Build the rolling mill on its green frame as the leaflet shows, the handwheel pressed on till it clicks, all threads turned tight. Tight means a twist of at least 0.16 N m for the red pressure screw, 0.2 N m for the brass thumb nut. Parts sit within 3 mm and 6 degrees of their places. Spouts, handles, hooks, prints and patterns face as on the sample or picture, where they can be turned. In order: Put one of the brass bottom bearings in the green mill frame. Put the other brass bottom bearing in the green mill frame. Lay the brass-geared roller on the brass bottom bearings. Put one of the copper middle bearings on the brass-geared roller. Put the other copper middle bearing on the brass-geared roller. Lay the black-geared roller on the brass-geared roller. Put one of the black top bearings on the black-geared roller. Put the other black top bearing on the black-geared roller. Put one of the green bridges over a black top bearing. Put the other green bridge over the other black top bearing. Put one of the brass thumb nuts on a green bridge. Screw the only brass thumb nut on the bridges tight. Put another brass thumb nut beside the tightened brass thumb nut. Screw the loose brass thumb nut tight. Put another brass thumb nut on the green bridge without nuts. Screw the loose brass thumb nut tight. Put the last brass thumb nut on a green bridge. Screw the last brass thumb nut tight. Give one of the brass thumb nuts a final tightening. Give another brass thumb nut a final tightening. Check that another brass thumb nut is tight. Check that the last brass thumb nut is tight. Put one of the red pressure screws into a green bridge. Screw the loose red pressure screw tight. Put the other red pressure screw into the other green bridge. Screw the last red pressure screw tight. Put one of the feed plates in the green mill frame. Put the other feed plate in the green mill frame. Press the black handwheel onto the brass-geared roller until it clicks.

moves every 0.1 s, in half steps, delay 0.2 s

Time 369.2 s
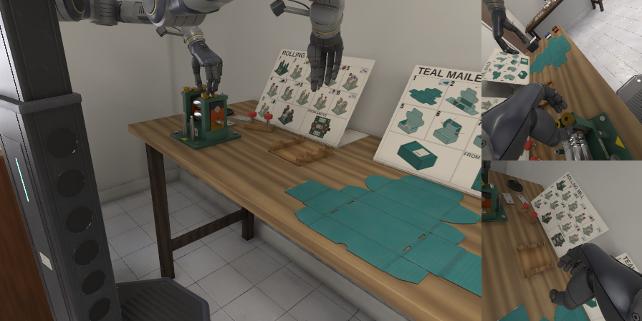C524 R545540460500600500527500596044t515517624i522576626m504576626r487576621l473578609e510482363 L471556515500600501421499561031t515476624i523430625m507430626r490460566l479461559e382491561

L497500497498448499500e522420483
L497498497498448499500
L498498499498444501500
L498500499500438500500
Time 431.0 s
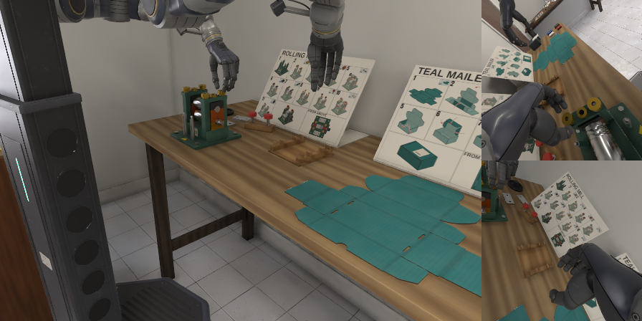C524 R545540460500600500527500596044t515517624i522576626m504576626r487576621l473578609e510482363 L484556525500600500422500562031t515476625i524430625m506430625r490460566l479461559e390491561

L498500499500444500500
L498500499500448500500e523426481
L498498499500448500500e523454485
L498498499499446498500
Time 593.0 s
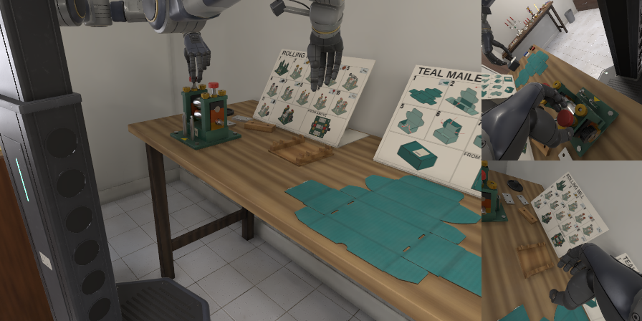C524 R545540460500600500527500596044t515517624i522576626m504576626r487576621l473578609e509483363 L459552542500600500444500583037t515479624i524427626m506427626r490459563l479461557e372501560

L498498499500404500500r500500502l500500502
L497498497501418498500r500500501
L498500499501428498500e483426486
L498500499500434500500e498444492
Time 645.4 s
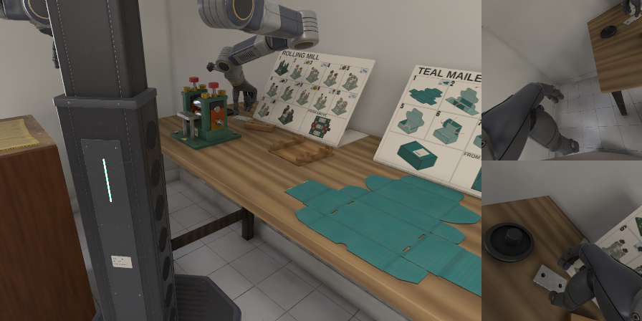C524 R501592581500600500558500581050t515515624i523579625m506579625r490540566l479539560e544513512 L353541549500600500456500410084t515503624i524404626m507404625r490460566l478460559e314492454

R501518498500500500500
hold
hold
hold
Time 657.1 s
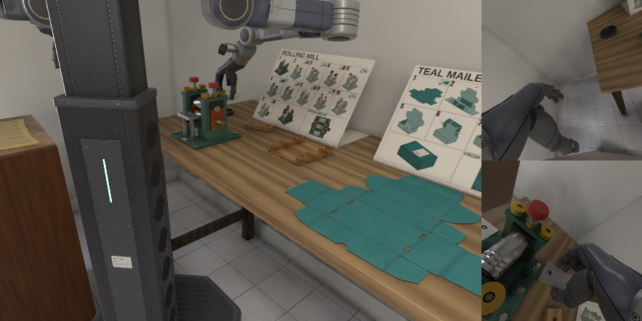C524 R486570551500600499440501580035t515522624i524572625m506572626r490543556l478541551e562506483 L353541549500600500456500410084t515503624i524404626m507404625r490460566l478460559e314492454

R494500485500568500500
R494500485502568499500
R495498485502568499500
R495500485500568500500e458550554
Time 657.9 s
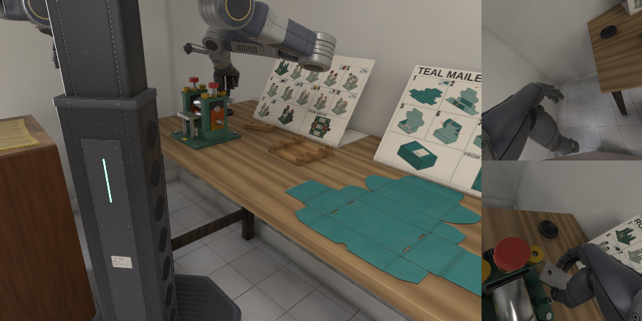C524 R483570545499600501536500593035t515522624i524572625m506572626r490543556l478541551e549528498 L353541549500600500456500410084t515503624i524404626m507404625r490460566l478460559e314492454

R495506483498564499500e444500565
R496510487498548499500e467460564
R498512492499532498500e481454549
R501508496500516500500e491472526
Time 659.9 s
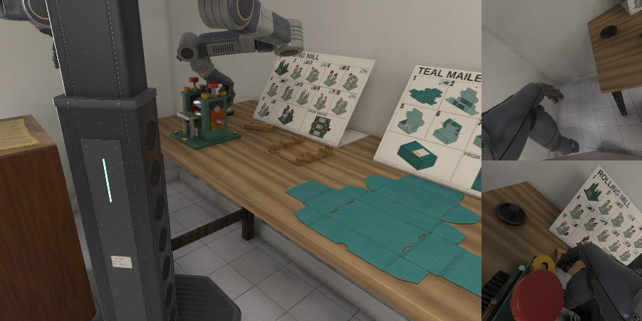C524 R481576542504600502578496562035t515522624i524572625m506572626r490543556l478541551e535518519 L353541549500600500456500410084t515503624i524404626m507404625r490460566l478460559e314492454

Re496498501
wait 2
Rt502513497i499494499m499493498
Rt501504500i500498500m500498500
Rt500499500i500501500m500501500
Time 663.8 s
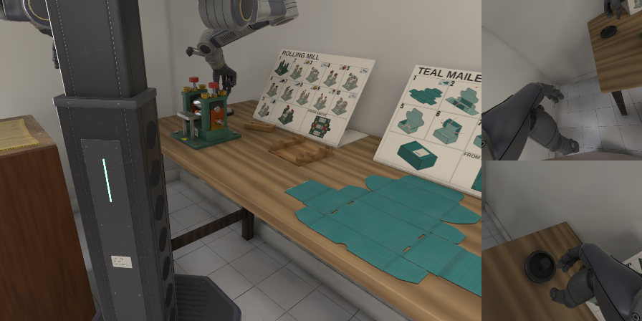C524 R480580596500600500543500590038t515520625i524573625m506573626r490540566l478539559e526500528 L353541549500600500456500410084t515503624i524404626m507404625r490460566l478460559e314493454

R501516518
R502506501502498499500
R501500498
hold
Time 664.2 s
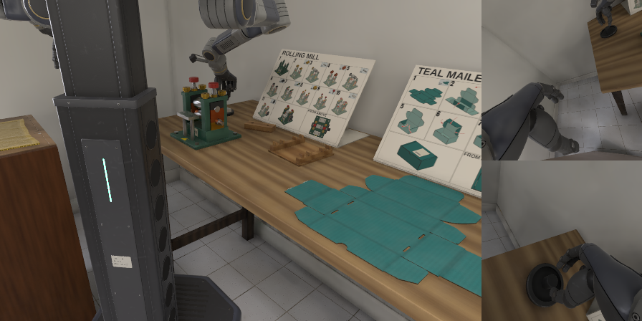C524 R480586605500600500536500593038t515520625i524573625m506573626r490540566l478539559e524504529 L353541549500600500456500410084t515503624i524404626m507404625r490460566l478460559e314493454

R501502498
R501512498
R501522498
R501532496
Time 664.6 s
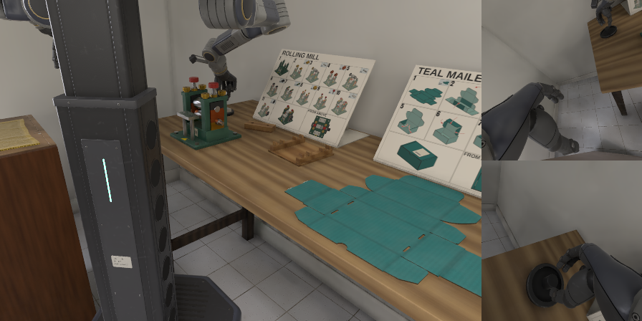C524 R480586605500600500536500593038t515520625i524573625m506573626r490540566l478539559e524504529 L353541549500600500456500410084t515503624i524404626m507404625r490460566l478460559e314493454

R501534496
R501532498
R501526498
R501516498
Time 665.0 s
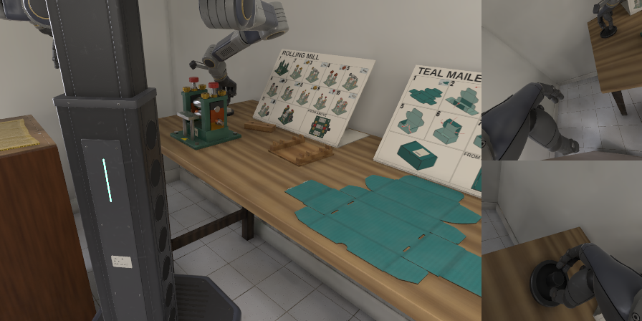C524 R480593604500600500536500593038t515520625i524573625m506573626r490540566l478539559e522509529 L353541549500600500456500410084t515503624i524404626m507404625r490460566l478460559e314492454

hold
hold
R501498498
Rt500505500i500496500m500495500
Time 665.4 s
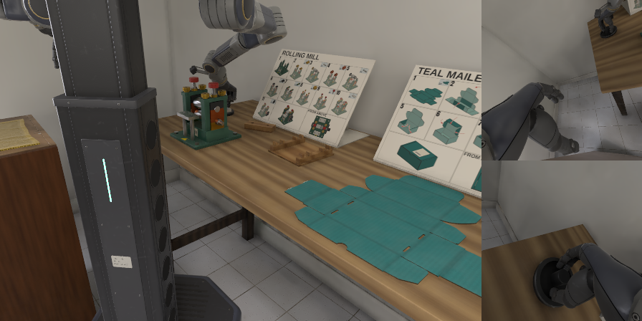C524 R480596604500600500536500593038t515520625i524573625m506573626r490540566l478539559e521511529 L353541549500600500456500410084t515503624i524404626m507404625r490460566l478460559e314492454

Rt500506500i500495500m500494500
Rt500506500i500495500m500494500
Rt500505500i500495500m500494500
Rt500505500i500495500m500494500
Rt500502500i500495500m500494500
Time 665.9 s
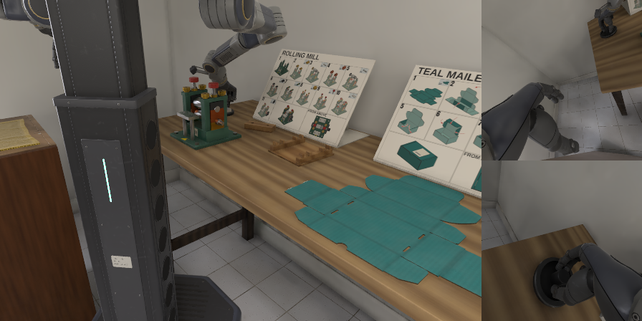C524 R480596604500600500536500593025t515527625i524567625m506566626r490540566l478539559e521511529 L353541549500600500456500410084t515503624i524404626m507404625r490460566l478460559e314493454

Rt500505498i500498499m500496498
Rt501517495i499493498m500492496r500501498l501500498
Rt503527490i498489496m499489494r500500497
Rt503529489i498487496m499487494r500500497l501501497
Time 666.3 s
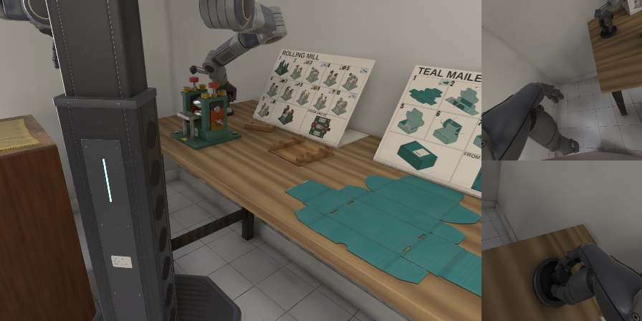C524 R480596604500600500536500593021t515528624i524564625m507564626r490540566l478539559e521511529 L353541549500600500456500410084t515503624i524404626m507404625r490460566l478460559e314493454

R501494498m499486494r500500497
R501478498i498486495r500500497l501500498e502484501
R503458495499502502500r500500497l500500498e509470502
R504436480488512508500t502527490r500500497l500500498e520462496
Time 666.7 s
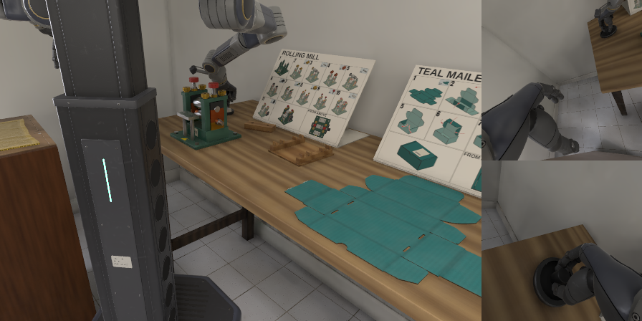C524 R480595604500600500536500593019t515530624i524564625m506563625r490540562l479540556e522510529 L353541549500600500456500410084t515503624i524404626m507404625r490460566l478460559e314493454

R505422461477524515500e525462493
R504422443470534526500r500501497l500501498e530464489
R507430431464542532500
R507436425463544536500
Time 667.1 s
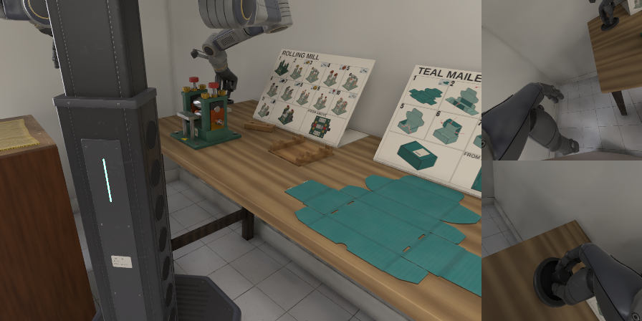C524 R480579596488598487549517585019t515529624i523564625m506563625r490540559l479540553e528501527 L353541549500600500456500410084t515503624i524404626m507404625r490460566l478460559e314492454

R506440423466544541500r500501499l500501498
R508442422469546545500e562500455
R510444420472546546500
R507444419476544547500r499501499
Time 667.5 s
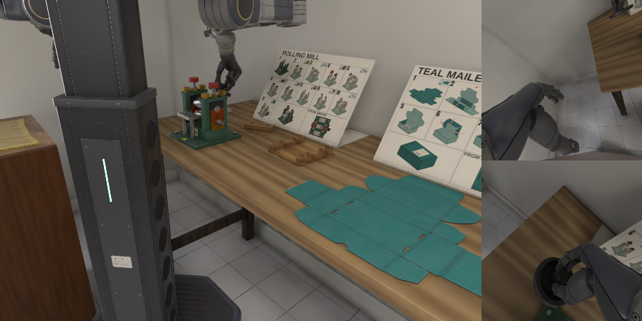C524 R480566580453584474563553557019t515530624i523564625m506563625r490542557l478542551e540499519 L353541549500600500456500410084t515503624i524404626m507404625r490460566l478460559e314493454

R507446417481544549500
R507446417486546550500e569536400
R507446417488546551500e562542386
R504448415495544554500e549556371
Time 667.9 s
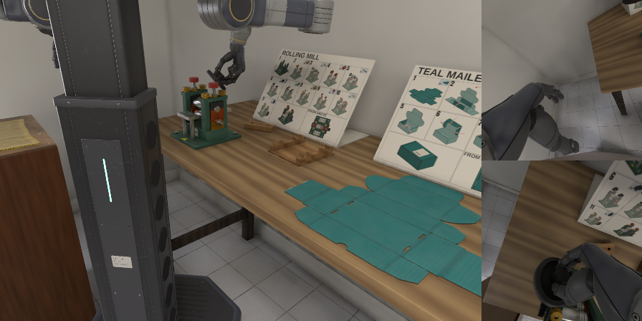C524 R480553563420558486553580528019t515530624i523564625m506563625r490542556l478542551e555505500 L353541549500600500456500410084t515503624i524404626m507404625r490460566l478460559e314493454

R502450414499544554500e536566354
R500448415503544553500
R499450419506542548500
R499458434508534539500
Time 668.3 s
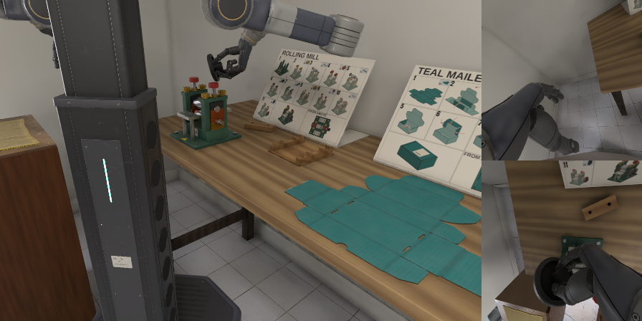C524 R479542548405527513529595515019t515530624i523564625m506563625r490542556l478542551e562514477 L353541549500600500456500410084t515503624i524404626m507404625r490460566l478460559e314493454

R498472452508522527500
R498486478504512513500
R500496494
hold
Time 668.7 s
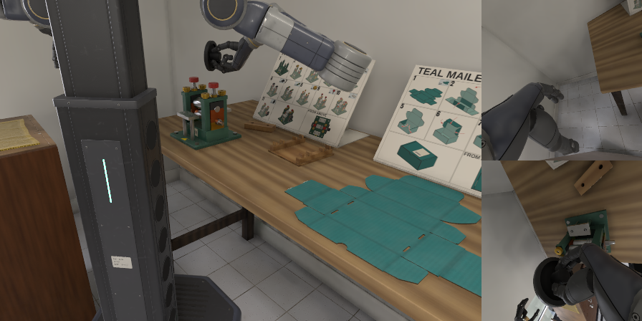C524 R479533536407500536507598516019t515530624i523564625m506563625r490542556l478542551e557529446 L353541549500600500456500410084t515503624i524404626m507404625r490460566l478460559e314492454

R502500499500498500500
hold
hold
hold
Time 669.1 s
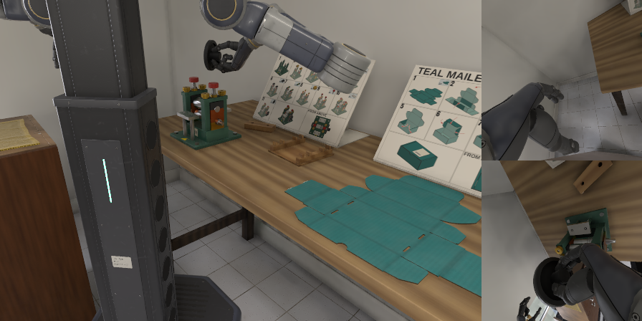C524 R479533536407500535506599516019t515530624i523564625m506563625r490542556l478542551e557529446 L353541549500600500456500410084t515503624i524404626m507404625r490460566l478460559e314492454

hold
B499501497
B498503487
B495507472
B493511457
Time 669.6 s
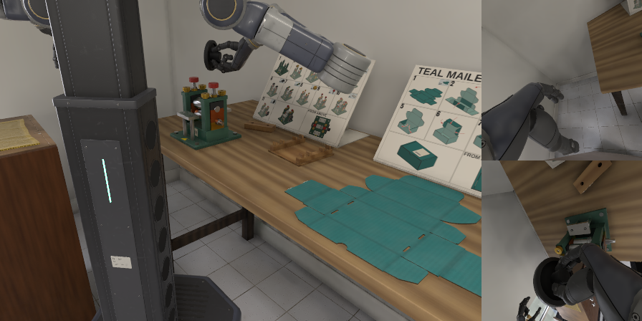C524 R480533535407500537507599516019t515530624i523564625m506563625r490542556l478542551e557529444 L354541550500600500455500411084t515503624i524404626m507404625r490460566l478460559e313492456

B491515446
B489517438
B488518432
B489519428
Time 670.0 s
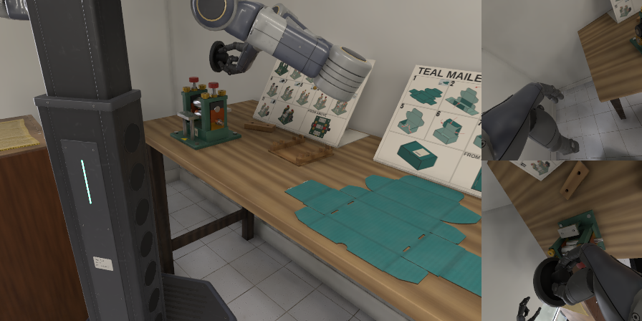C524 R487533524414500551509599515019t515530624i523564625m506563625r490542556l478542551e548529422 L365541559500600500441500419084t515503624i524404626m507404625r490460566l478460559e310493472

B489519428
B489518432
B490516439
B491514448
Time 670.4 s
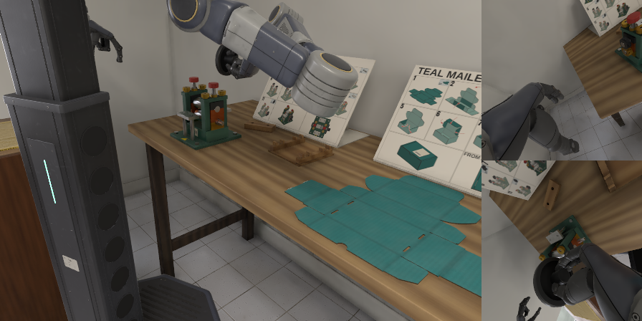C524 R493533508427500568512599512019t515530624i523564625m506563625r490542556l478542551e531529395 L382541568500600500425500434084t515503624i524404626m507404625r490460566l478460559e309492495

R499498498t501527490i498485495m500487494r500501500 B493511460
B496507473
B498503488
hold
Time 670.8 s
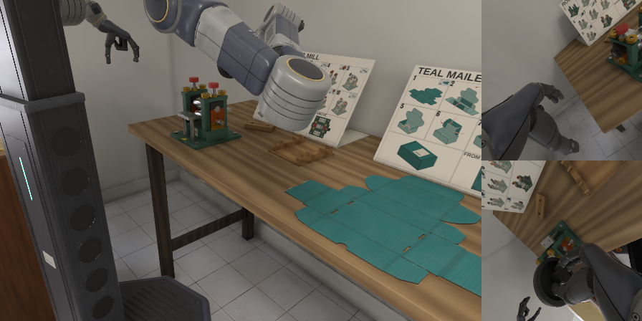C524 R495533498436500577514598511019t514530624i524564625m506563625r490543556l478542551e519529381 L392541572500600500417500444084t515503624i524404626m507404625r490460566l478460559e311492509

hold
hold
hold
hold
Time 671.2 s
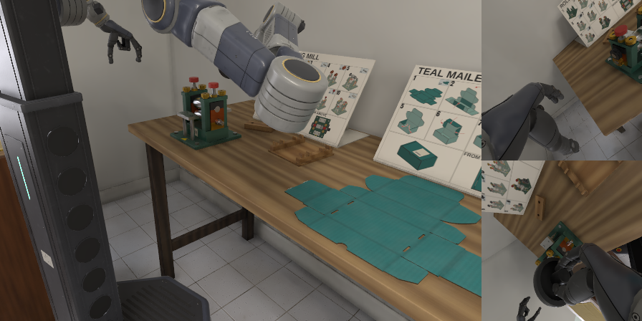C524 R495533498437500577513599511019t514530624i524564625m506564625r490543556l478542551e518529381 L393541572500600500417500444084t515503624i524404626m507404625r490460566l478460559e311492509

R498516499
R498536501
R497560503499502498500
R495580504t504527490
R493592504498502499500e469530495
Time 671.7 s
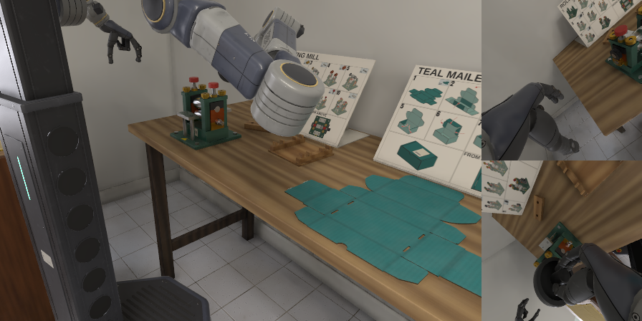C524 R495537498437500577513599511019t514530624i524564625m506564625r490543556l478542551e517531380 L393541572500600500417500444084t515503624i524404626m507404625r490460566l478460559e311492509

R493596504498502499500e474526497
R492596507498502499500e480524502
R490594509498502499500e500508506
R486590515e513502515
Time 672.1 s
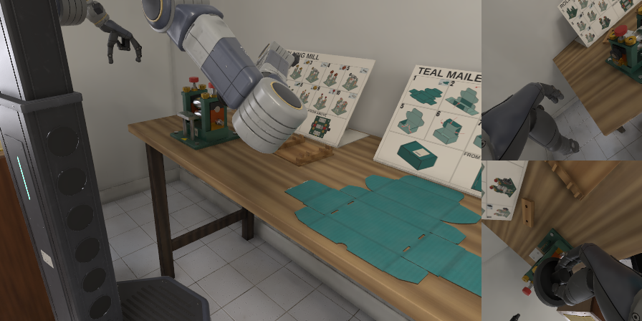C524 R494560500438502578514598509019t514530624i524564625m506564625r490543556l478542551e509540380 L393541572500600500417500444084t515503624i524404626m507404625r490460566l478460559e311493509

R483584520498502499500e526500524
R483562520e522502525
R486538515
R492516507499500498500
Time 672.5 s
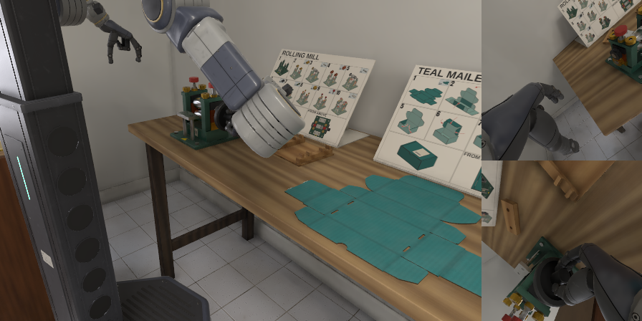C524 R490579504439503579515599508019t514530624i524564625m506564625r490543556l478542551e513540384 L393541572500600500417500444084t515503624i524404626m507404625r490460566l478460559e311492509

hold
R499498498
hold
hold
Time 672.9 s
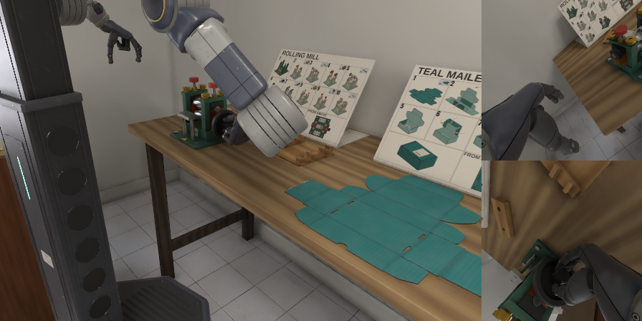C524 R489582506439504579516598508019t514530624i524564625m506564625r490543556l478542551e513541386 L393541572500600500417500444084t515503624i524404626m507404625r490460566l478460559e311492509

hold
R498500501500498500500
R495498506
R492498509
R490498509
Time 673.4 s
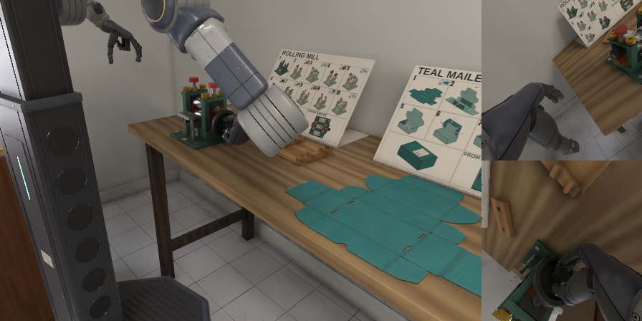C524 R489583506438504579516598508019t514530624i524564625m506564625r490543556l478542551e513542387 L393541572500600500417500444084t515503624i524404626m507404625r490460566l478460559e311492509

R490498509
R493498506
hold
R499498498t504527490
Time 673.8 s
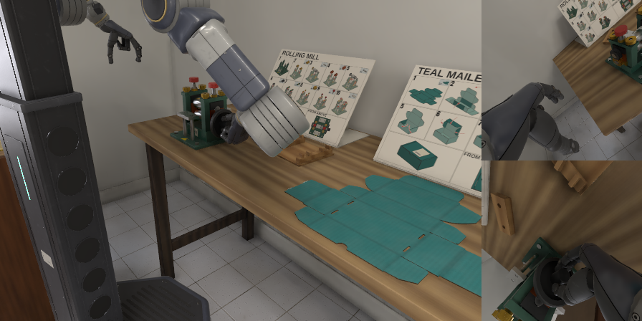C524 R487583508438504578516598508019t514530624i524564625m506564625r490543556l478542551e514543388 L393541572500600500417500444084t515503624i524404626m507404625r490460566l478460559e311492509

hold
R498498499
R495498504
R490498509
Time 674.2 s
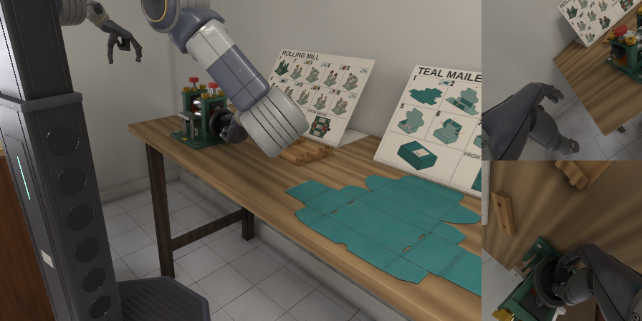C524 R487583509438504578516598508019t515530624i524564625m506564625r490543556l478542551e514543389 L393541572500600500417500444084t515503624i524404626m507404625r490460566l478460559e311492509

R489498512
R488498514
R486498515
R482498518500500500500
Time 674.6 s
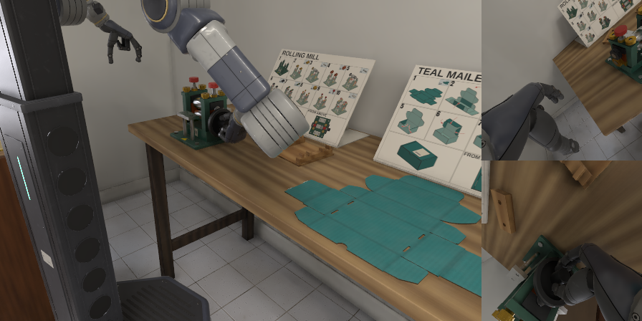C524 R485583510438504578516598508019t515530624i524564625m506563625r490543556l478542551e514544391 L393541572500600500417500444084t515503624i524404626m507404625r490460566l478460559e311492509

R480498523
R474498526t504527490i498487496
hold
R476496524
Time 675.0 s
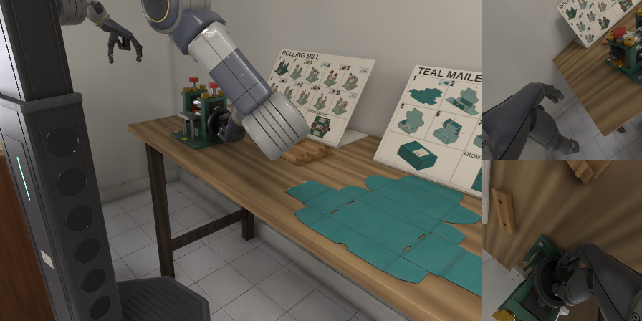C524 R485583511439504579516598507019t514529624i524563625m506563625r490543556l478542551e514545392 L394541571499600500417500444084t515503624i524404626m507404625r490460566l478460559e311492509

hold
hold
R473498529
R470498532
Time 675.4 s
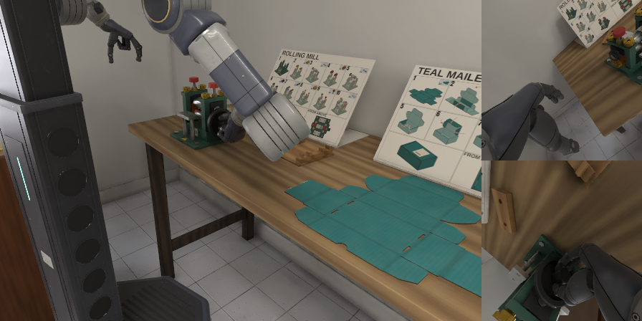C524 R485583511439504579516598508019t514530623i524563625m506563624r490543556l478542551e514545392 L393541571500600500417500444084t515503624i524404626m507404625r490460566l478460559e311493509

hold
hold
hold
hold
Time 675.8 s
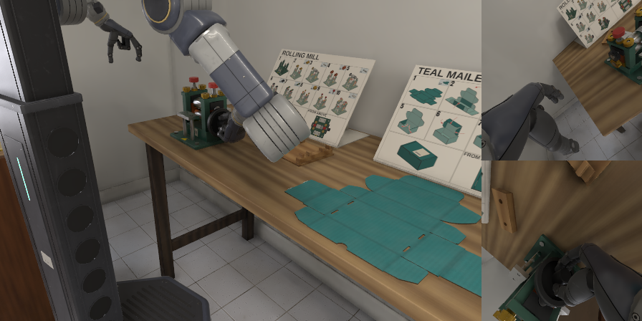C524 R485583511439504579516598508019t513530623i524563625m506564624r490543556l478542551e514546393 L393540570500600500417500444084t515503624i524404626m507404625r490460566l478460559e311493509

R474498524
R480498518
R486498510
R491498505
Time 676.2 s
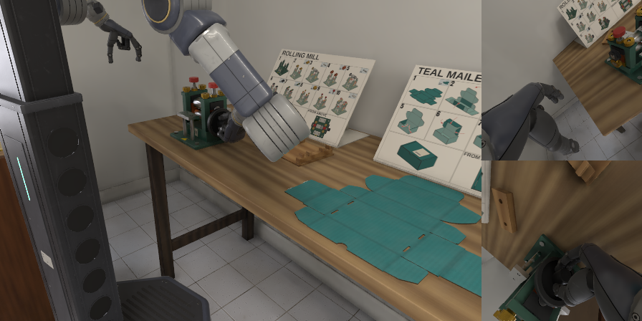C524 R485583511439503579516598508019t513530623i524563625m506564624r490543556l478542551e514545392 L393541571500600500417500444084t515503624i524404626m507404625r490460566l478460559e311493509

R498498499
R500498494
R500498494e508492498
R501498496
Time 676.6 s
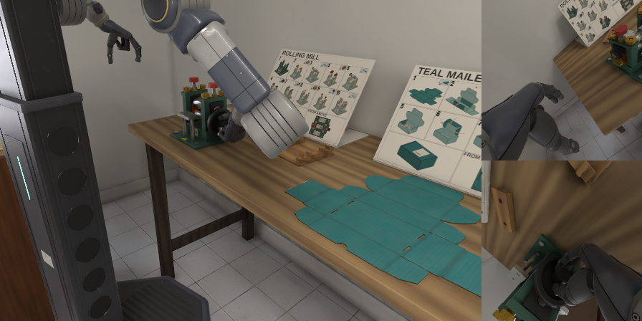C524 R485583511438504578516598508019t514531623i524564625m506564625r490543556l478542551e514544391 L392541572500600500417500444084t515503624i524404626m507404625r490460566l478460559e311492509

hold
hold
hold
hold
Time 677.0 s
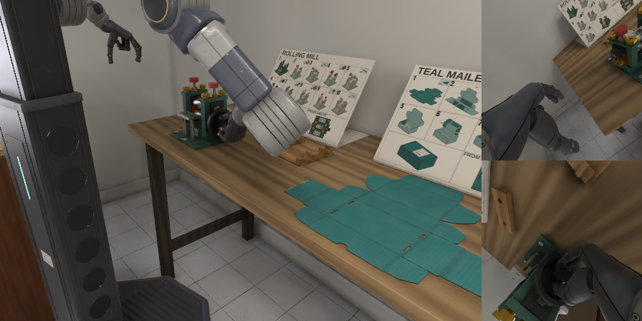C524 R485582511438504578516598508019t515531623i524564626m506564625r490543556l478542551e515544391 L393541572500600500417500444084t515503624i524404626m507404625r490460566l478460559e311492509

R506500492
R507500489
Rt502525491i497485495m500485494
hold
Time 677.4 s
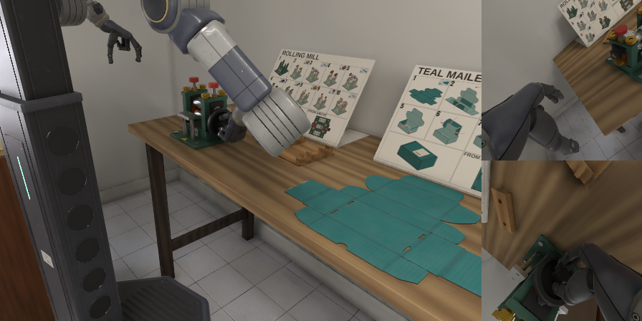C524 R486582510438504578516598508019t515531624i524565626m506564625r490543556l478542551e515543390 L393541572500600500417500444084t515503624i524404626m507404625r490460566l478460559e311492509

hold
R500498500
R495498504
R495498504
hold
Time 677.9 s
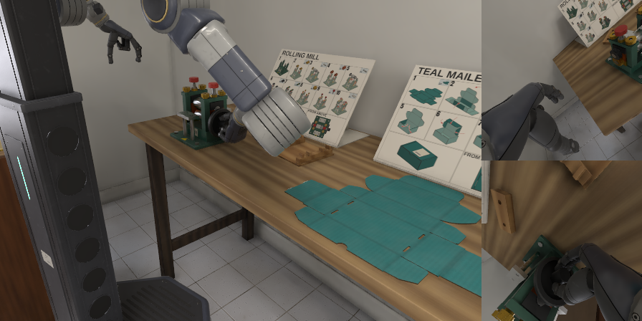C524 R486583510438504578516598507019t515530624i524564626m507564625r490543556l478542551e515543390 L393541572500600500417500444084t515503624i524404626m507404625r490460566l478460559e311492509

hold
hold
Rt502520493i498489496m499488495
Rt500507498i499496499m500496499
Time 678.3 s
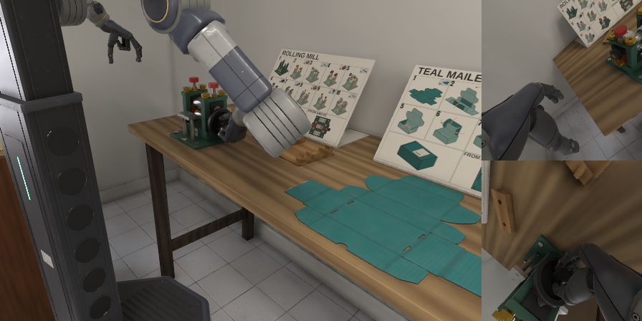C524 R485583510438504578516598507019t514530624i524564626m507564625r490543556l478542551e515544391 L393541572500600500417500444084t515503624i524404626m507404625r490460566l478460559e311492509

Rt500499500i500501500m500501500
Rt500498500i500502500m500502500
Rt500497500i500503500m500503500
Rt500496500i500504500m500504500
Rt501493501i500505500m500505500r500498503l500499504
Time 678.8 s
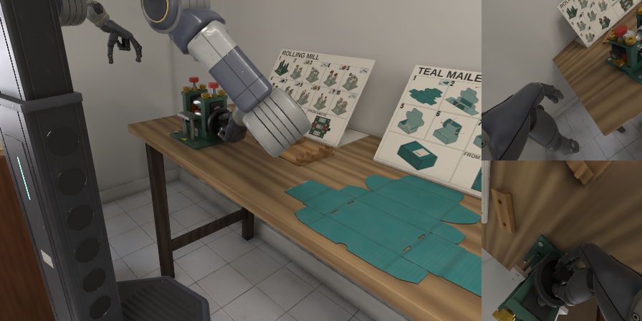C524 R485582511438504579516598507023t514529624i524567626m506567626r490543556l478542551e515544391 L393541572500600500417500444084t515503624i524404626m507404625r490460566l478460559e311492509

Rt501492501i499503500r500499503l500499503
Rt501491501m500501500r500498506l501498505
Rt501492501r500500504l500500503
R499498498t501493501r500500504l500501503
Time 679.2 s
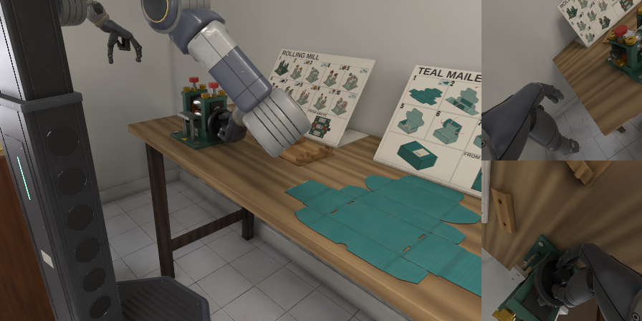C524 R485583511438504579516598508032t514525624i524572626m507572626r490542559l478541554e515544391 L393541572500600500417500444084t515503624i524404626m507404625r490460566l478460559e311492509

R507498488r500500502l500500502
R518498476r500500502
R528498460t500502500
R536498452t500504500r500500501l501500501
